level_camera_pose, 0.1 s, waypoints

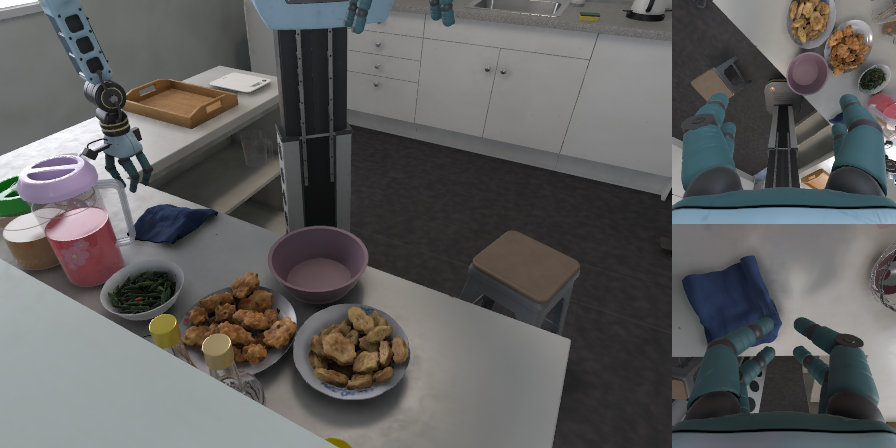R -501 572 944, 0 100 0, -87 0 49, 20, tips 19 -18 131, 19 18 131, -19 18 132, -19 -18 131. L 88 143 674, 0 100 0, -96 0 -27, 112, tips 19 66 131, 19 -66 131, -19 -66 131, -19 66 131. Camera 678, 0 60 80, 100 1 0
R375643486500600500413500549020t500500500i500500500m500500500r500500500 L522536418500600500404500473112t500500500i500500500m500500500r500500500

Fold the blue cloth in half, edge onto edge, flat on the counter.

R383653482500600500413500549020r500499500
